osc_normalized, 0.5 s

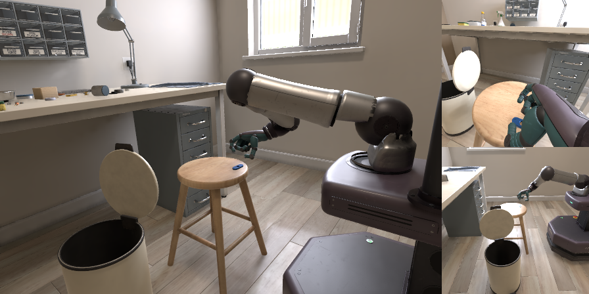R 543 -86 510, 18 59 -79, 97 1 23, 28, tips 16 17 107, 16 77 107, 6 43 74, -10 41 66, -22 39 60. Camera -34 714 844, 61 -74 -29, -78 -63 -5

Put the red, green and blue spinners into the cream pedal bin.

[0.029, -0.354, -0.038, 0.059, 0.259, -0.079, 0.41, 0.000, 0.000, 0.000, 0.000, 0.000, 0.000, 0.000, 0.000, 0.000, 0.000, 0.000, 0.000, 0.000, 0.000, 0.000]
